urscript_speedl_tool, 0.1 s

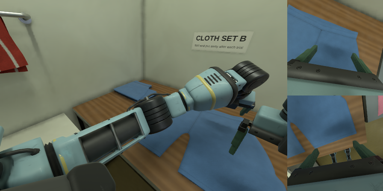R 261 244 136, 0 100 0, 67 0 -74, 110. L 368 288 419, 26 87 43, 85 0 -53, 110. Base. Head 48 28. Camera 405, 0 47 88, 100 0 0

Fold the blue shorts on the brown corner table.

speedl(in_tool([0.000, 0.000, 0.000, 0.00, 0.00, 0.00]), a=5) # right
rq_move(0) # right
speedl(in_tool([0.000, 0.000, 0.000, 0.00, 0.00, 0.00]), a=5) # left
rq_move(0) # left
set_base([0.040, 0.149, -0.10])
set_head([0.00, 0.00])
